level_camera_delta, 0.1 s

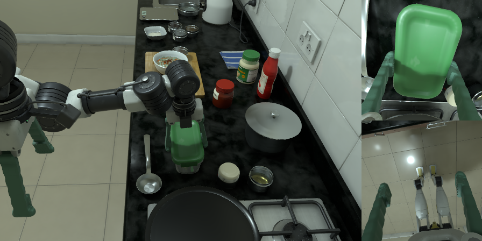R -235 462 351, 0 100 0, 8 0 -100, 124. L 57 687 670, 11 99 7, 99 -12 9, 97. Camera 765, 4 66 75, 100 -6 0

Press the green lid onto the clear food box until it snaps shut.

L503505502500500500488
